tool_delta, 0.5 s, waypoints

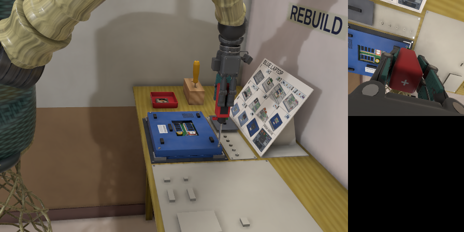R 181 395 1062, 0 100 1, 13 1 -99, 41. Camera 607, 2 40 92, 100 -5 0

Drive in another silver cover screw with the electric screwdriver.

R500500510501500500490
